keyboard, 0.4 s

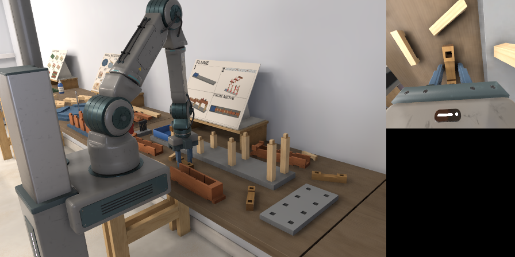R -63 535 1167, 0 100 0, 87 0 49, 37. Base. Camera 548, -2 32 95, 100 5 0

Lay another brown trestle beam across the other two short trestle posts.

> r5 w1 x27
